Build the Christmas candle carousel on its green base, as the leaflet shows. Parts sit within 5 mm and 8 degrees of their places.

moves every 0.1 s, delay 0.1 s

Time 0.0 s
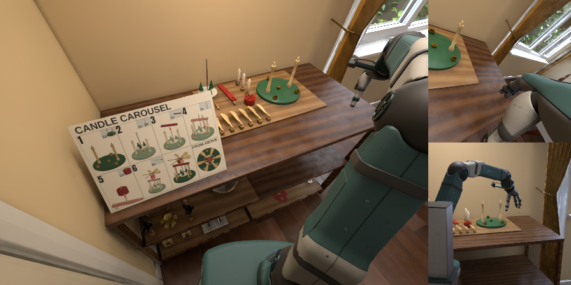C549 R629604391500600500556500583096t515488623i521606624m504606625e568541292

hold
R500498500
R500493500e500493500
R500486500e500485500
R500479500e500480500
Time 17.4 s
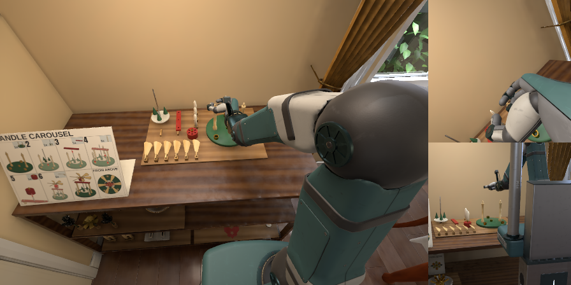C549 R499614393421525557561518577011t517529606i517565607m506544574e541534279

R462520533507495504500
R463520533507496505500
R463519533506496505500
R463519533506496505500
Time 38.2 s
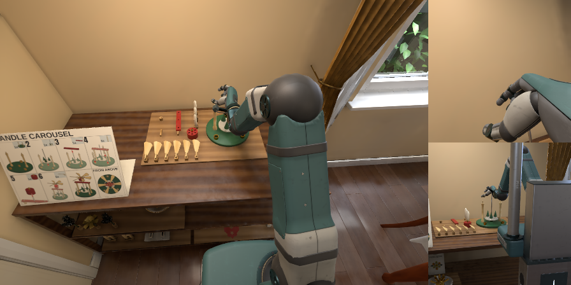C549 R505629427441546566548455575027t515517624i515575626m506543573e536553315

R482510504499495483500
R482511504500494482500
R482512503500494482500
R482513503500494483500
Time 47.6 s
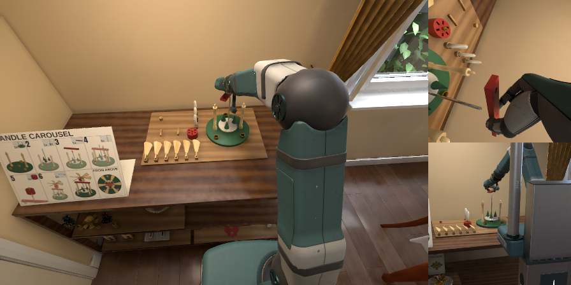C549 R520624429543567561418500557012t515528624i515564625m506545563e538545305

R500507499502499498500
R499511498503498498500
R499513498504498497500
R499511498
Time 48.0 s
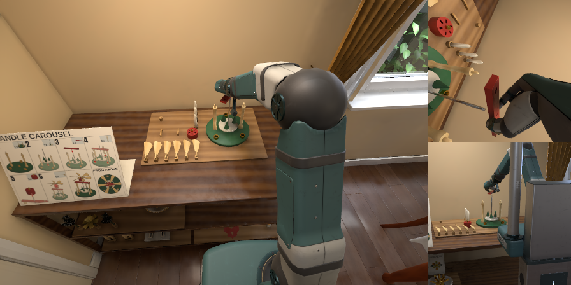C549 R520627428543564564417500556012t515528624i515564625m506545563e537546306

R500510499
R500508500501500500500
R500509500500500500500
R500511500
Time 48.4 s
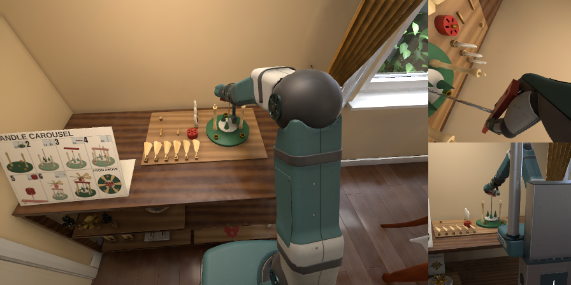C549 R520631428543561566416500554011t514528624i515564625m506545563e537547308

R500509500499501501500
R500505500495503503500
R500500501491505506500
R500498502489507508500
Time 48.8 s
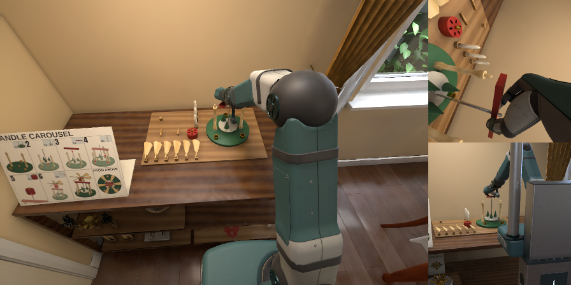C549 R520635428543565563417500556012t514528624i515564625m506545563e537548309

R501498502488509510500
R501498503488511511500
R501498503488511510500
R501499502489511510500
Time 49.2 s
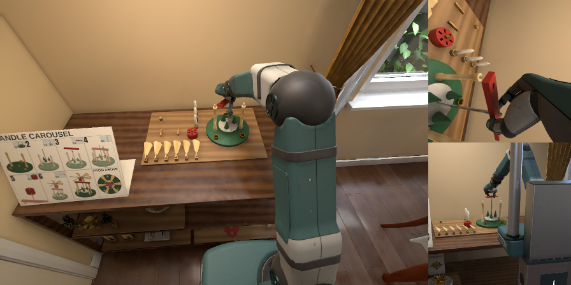C549 R520634428539580545425499566012t514528624i515564625m506545563e537549311

R501499502490512510500
R502499502491513510500
R502499503492513511500
R501499502493514511500
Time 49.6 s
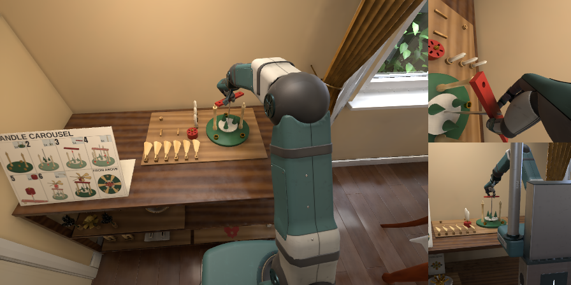C549 R521634428533591525439500579012t514528624i515564625m506545563e537552314

R501499502494514510500
R502499502495514510500
R502499501496515510500
R502500501496515511500
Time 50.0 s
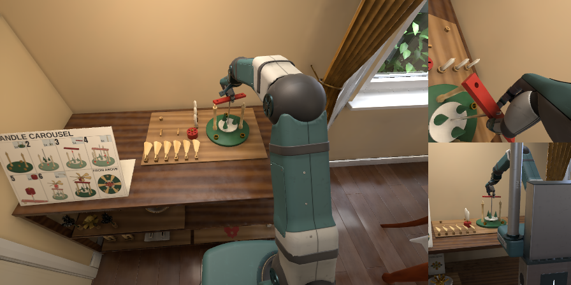C549 R521634429521597510457500590012t514528624i515564625m506545563e538554316

R502500501496515511500
R503500501497515510500
R503500500498515510500
R502500500499515511500
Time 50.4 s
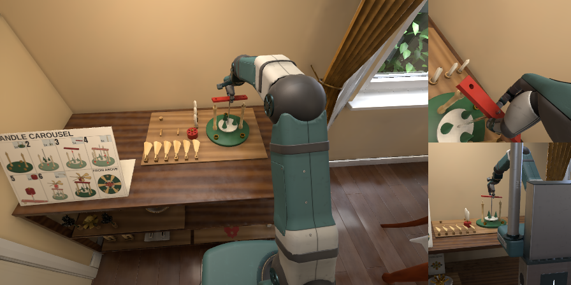C549 R521634429506600501478500598012t514528624i515564625m506545563e539554317

R502500500499515511500
R502500500499514510500
R502500500500513509500
R502500499501510507500
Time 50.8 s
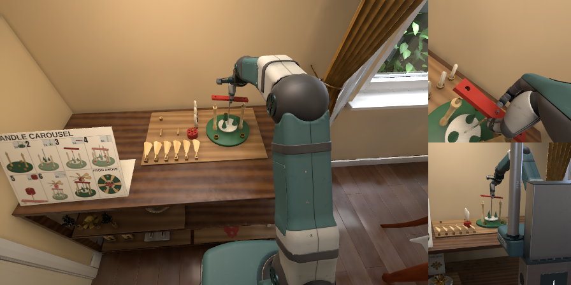C549 R521634429491600500501500600012t514528624i515564625m506545563e540554317

R502500499500506504500
R501500500500503502500
hold
hold
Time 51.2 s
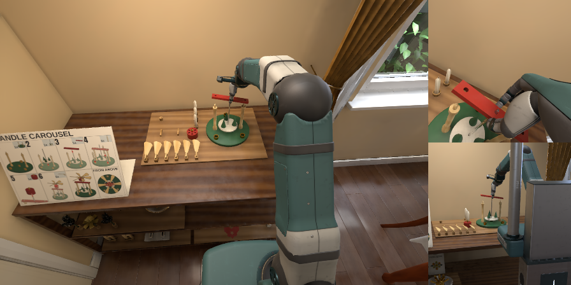C549 R522634429483599502512500599012t514528624i515564625m506545563e540553316

hold
R499499500500498499500
R499499500500496497500
R499499500500494496500
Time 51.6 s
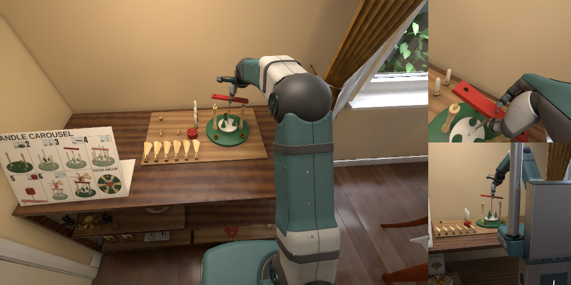C549 R522634429484599501510500600012t514528624i515564625m506545563e540553316

R499499500500493495500
R499499500499494496500
R499499500499496497500
R499499500
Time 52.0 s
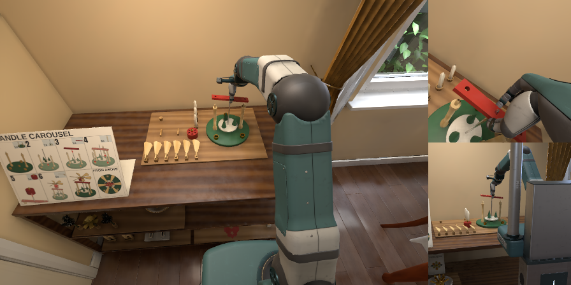C549 R521634429491600499501501600012t514528624i515564625m506545563e540554317

hold
hold
R500502500
R500505500
R501507500
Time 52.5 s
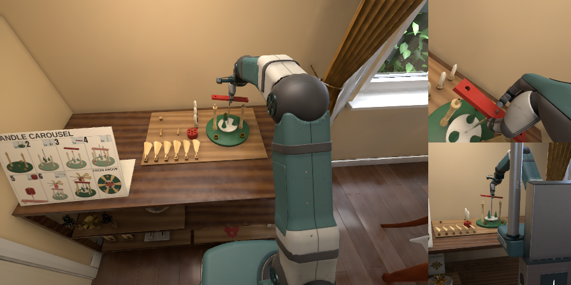C549 R521634429491600499500501600012t514528624i515564625m506545563e540554317

R501507500
R500505499
hold
R500500500
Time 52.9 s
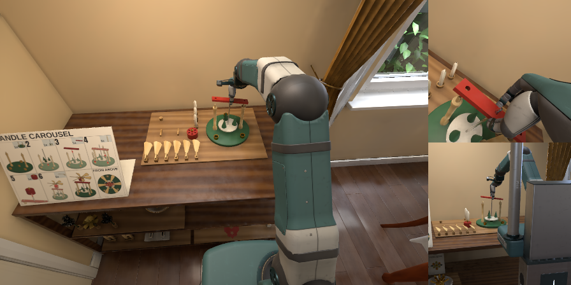C549 R522637428491600499500501600012t514528624i515564625m506545563e540554317

hold
R500500500t503512497
R500501500
R500502500
R500504500
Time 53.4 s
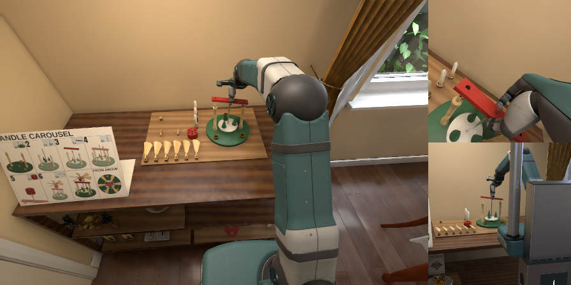C549 R522637429491600499500501600012t516528624i515564625m506545563e539555318

R500506500
R500506500
R500505500
R500505500t500512497
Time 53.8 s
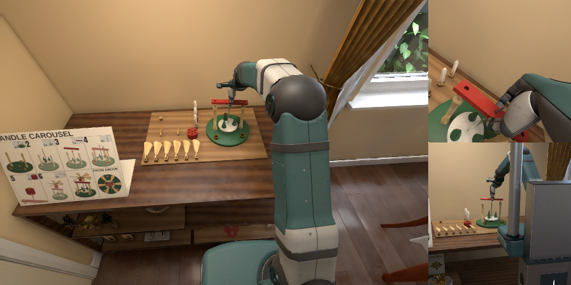C549 R522639429491600499500501600012t516528624i515564625m506545563e539555318

R499506500
R499507499
R499509500
R499509500
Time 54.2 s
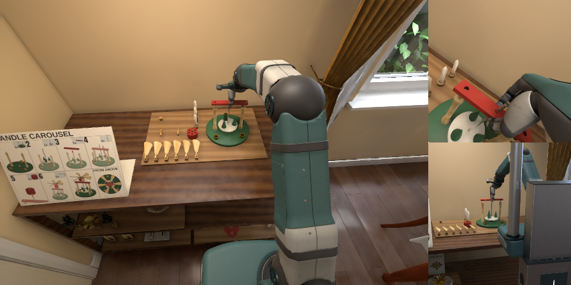C549 R521641429491600500500500600011t516528624i515564625m506545563e539556319

R500507500t501512497i502489497
R500504499t500508498
R500502500
R500501500
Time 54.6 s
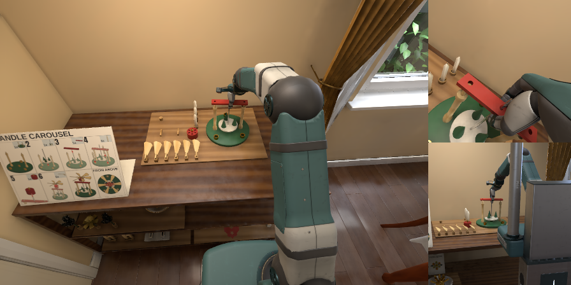C549 R521644428491600499500501600001t516535623i516557624m506545563e539556320

R500501500t501508498i501493498
hold
hold
R500498500500499499500
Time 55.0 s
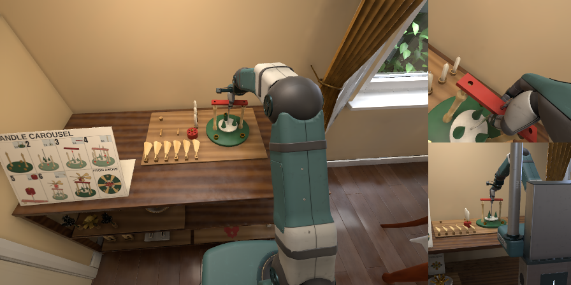C549 R521645429491600499500501600000t515535623i517557624m506545563e539557320

R500497499498499499500
R500497499495499498500
R500497500493498498500
R500498500493497498500
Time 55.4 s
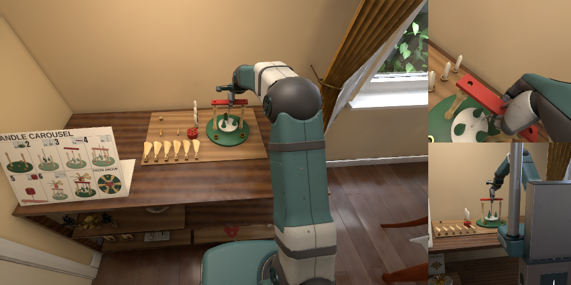C549 R521644428493600494498506600001t515535623i517557624m506545563e539557320

R500499499494498498500
R500499499
hold
hold
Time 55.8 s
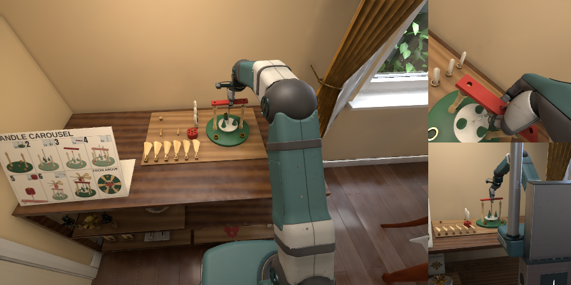C549 R521643428495599488496512599001t515535623i517558624m506545563e539559322

R500500500
R500501500t502509497i501492498
R500503500
R500504500
R500505500
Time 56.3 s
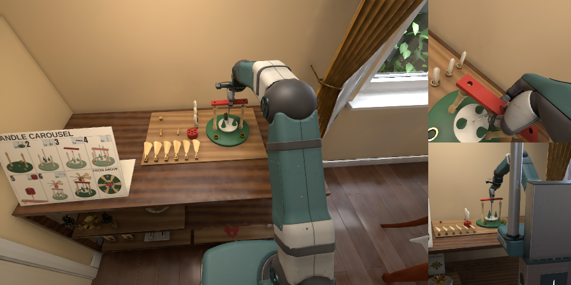C549 R521644428495599488496512599001t516535623i516558624m506545563e539560323

R500506500i501490497
R500507500
R500508499
R500508499
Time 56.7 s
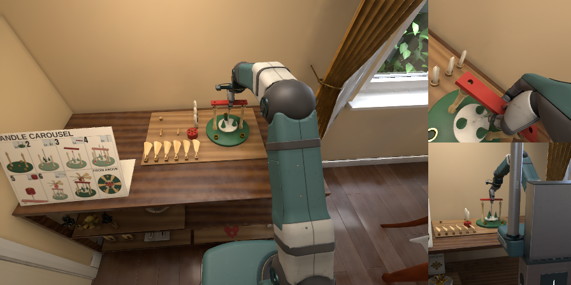C549 R521645428495599488496512599000t516536623i516556624m506545563e539560323

R500508499
R500499500
hold
hold
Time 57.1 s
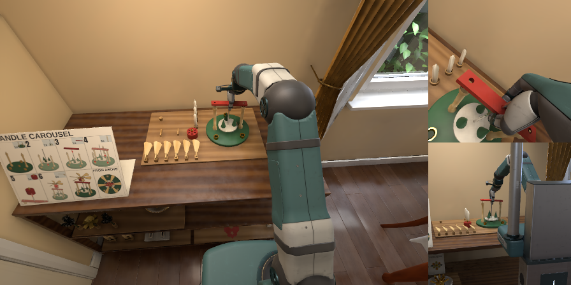C549 R522647428495599488496512599000t517537623i516556624m506545563e539561323

hold
hold
hold
R499499499t500506499i501494498
Rt500502500i500498500
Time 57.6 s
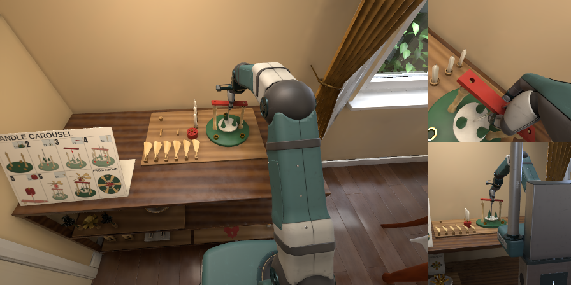C549 R522646428495599488496512599000t517536623i516556624m506545563e539561323

Rt500499500i500501500
Rt500498500i500501500
hold
hold
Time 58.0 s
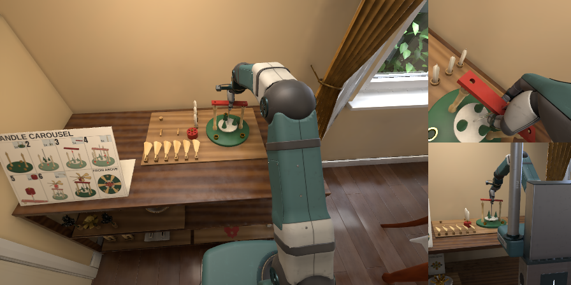C549 R521646428495599488496512599003t516534623i516558625m506545563e539560323

Rt501500499
Ri500500499
Rt501501499
hold
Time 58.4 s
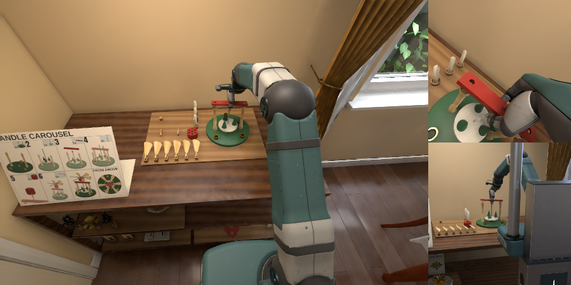C549 R521646428495599488496512599003t517534622i516558624m506545563e539560323

hold
Rt499492501i499508500m500500502
Rt499489502i499512501m500498504
Rt499490502i499510501m500499507
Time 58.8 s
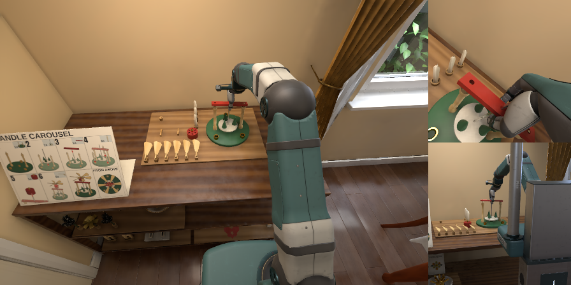C549 R521646428495599488496512599008t516531623i516563624m506545564e539560323

Rt499495501i500504501m500500505
Rt499499500m500500503
Rm500500502
Rm500500502
Rm500500502
Rm500500502
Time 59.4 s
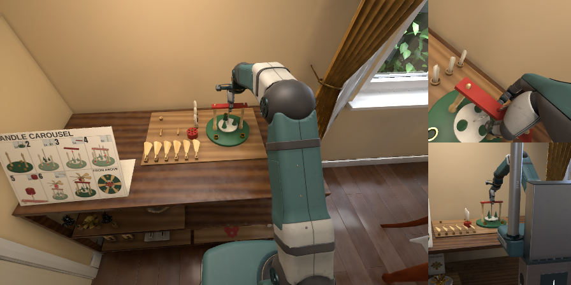C549 R521646428495599488496512599018t515524624i515570625m507544571e539560323

Rt500496500i500504500m500500502
Rm500500502
hold
hold
R500499500
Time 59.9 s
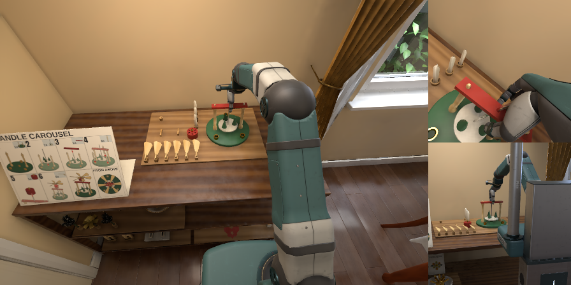C549 R521646428495599488496512599023t515520624i515574625m507543574e539560323

R500495500
R500489500
R500478500
R500469501t500504500i500495500
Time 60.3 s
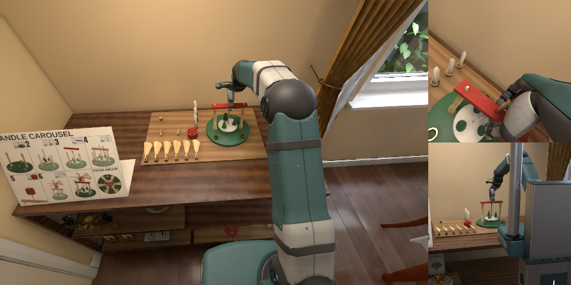C549 R521643428495599487496512599024t515520624i515574625m507543574e539560323

R498463501500499500500i500496500
R492466504500498500500i500496500
R476482511502495499500t500504500i500496499
R461502518503492499500t500499500i500499500
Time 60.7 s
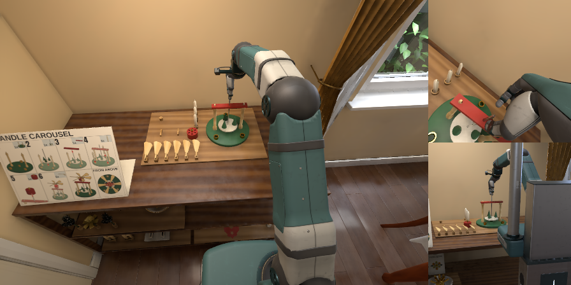C549 R519628430496599488494511599018t515524624i515570625m507543574e538557321

R455518520503491499500t500503499i500495499
R456527518504491499500t500499500i500501500
R458531517504492500500t500504500i500497500
R459533517504493500500t501507499i501494499m500500497
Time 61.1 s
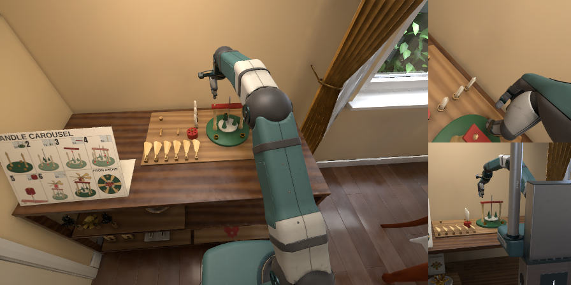C549 R500636438499600493481507598015t515525624i516567625m507543574e531568328

R460534517504493500500t501509498i501492498
R463532516504493500500t500497501i500504501m500500501
R469528513503495500500i499507502
R475522510503496500500
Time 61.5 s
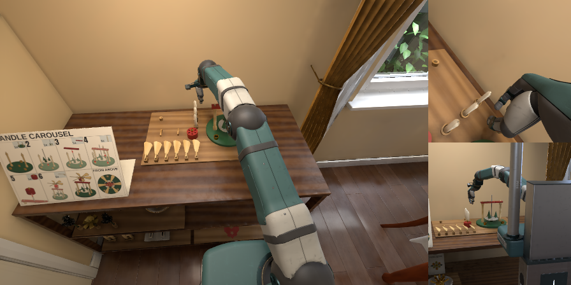C549 R484650445500600497471503596010t516530623i516565625m507543573e523585335

R483515507502497500500i499502500
R490508504
R495504502t500499500
R499501501501500500500
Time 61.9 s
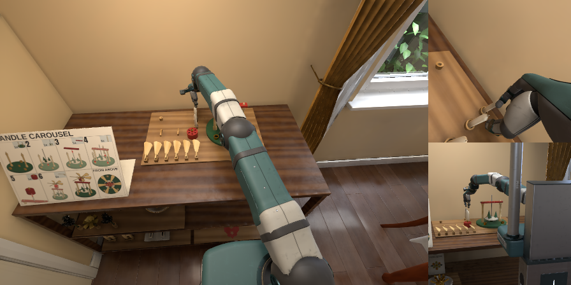C549 R478656447501600499467501595016t515525625i515568625m507543574e519599338

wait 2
R500500500
hold
R500501500
R500505500
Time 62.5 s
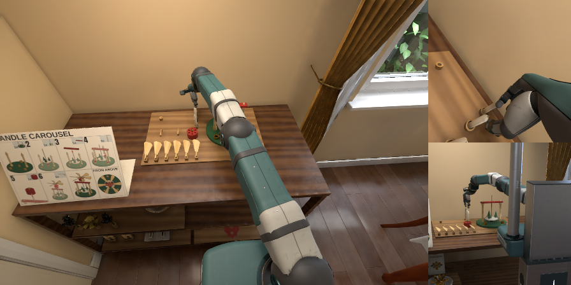C549 R478656448500600499467501594016t515525624i515568625m507543574e519598338

R500511500
R500519500500500500500
R500524500
R500520500
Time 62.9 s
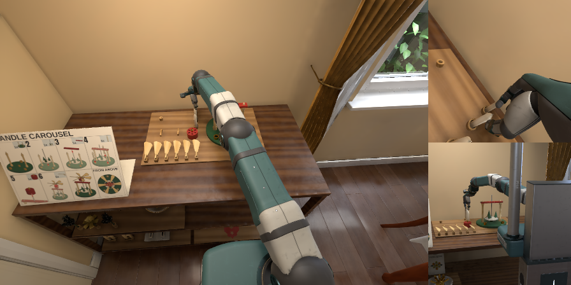C549 R477661448500600499467501594016t515525624i515569625m507543574e519600339

R500513500
R500505500
hold
hold
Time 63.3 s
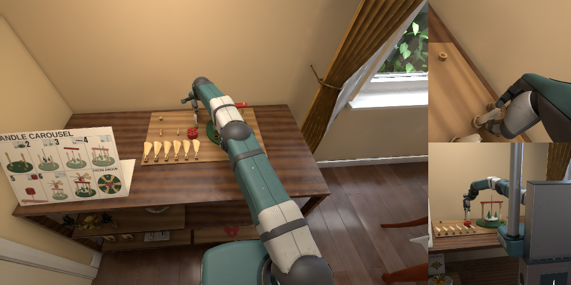C549 R477667448500600499467501594016t515525624i515569625m507543574e519603339

R500500500t500505500i500495500
hold
Rt500505500i500495500
Rt500505500i501494500
Rt500504500i501495500
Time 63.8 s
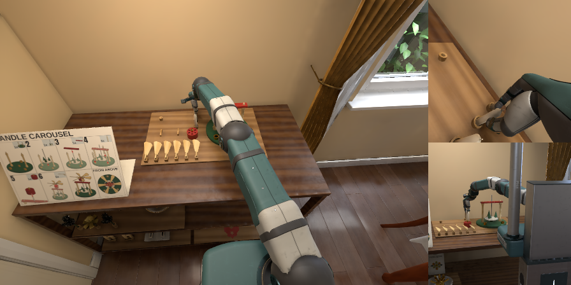C549 R477667448500600499467501594009t515529624i515564626m507543574e519603339

Rt500504500i501494500
Rt499505500i500494500
Rt500502499i500498499
Rt501506498i501494498m500500498
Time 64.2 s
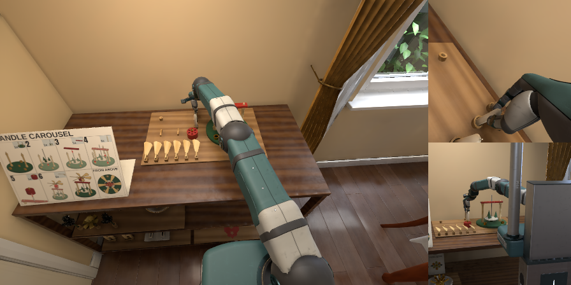C549 R477667448500600500467501594003t515533625i516559626m507543574e519603339

Rt501507497i501494497m500500497
Rt501508498i501493498m500500497
Rm500500497
Rm500500497
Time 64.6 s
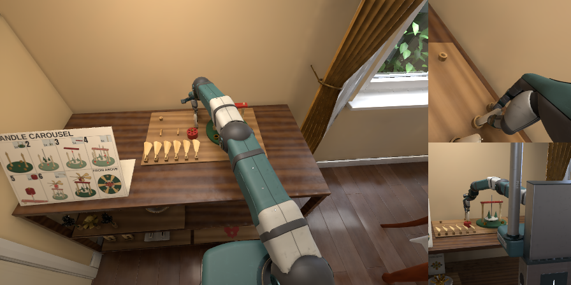C549 R477667448500600499467501594002t515534624i516558626m507544571e519603339

Rm500500497
hold
R500499500m500500497
R500495500
R501488500
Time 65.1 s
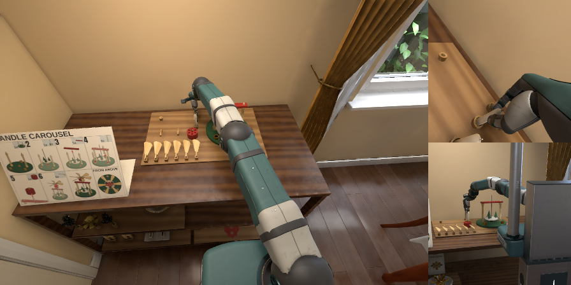C549 R477667448500600499467501594002t515534624i516559626m507544567e519603339

R502478500m500501498
R506470500500501500500
R520470502500503500500
R535475504500505500500
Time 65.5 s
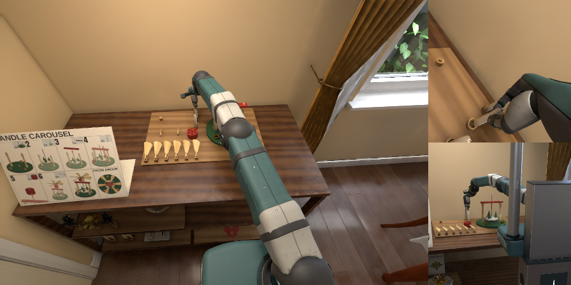C549 R479659448500600499468501595003t515534624i516559626m507545565e520598338

R547485504500507500500
R553493505500507500500
R554499505500507500500
R551503505499507500500
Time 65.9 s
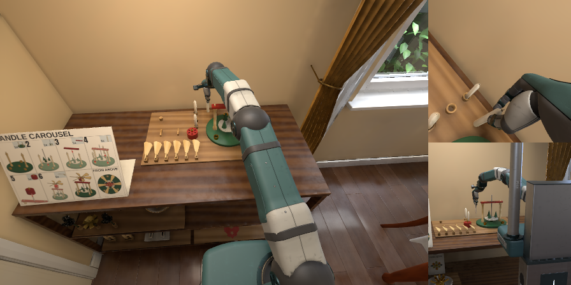C549 R497651450500600500477500597003t515534624i516559626m507545565e528587337

R543505504499506500500
R534507503500505500500
R523506503500503500500
R514505502500502500500
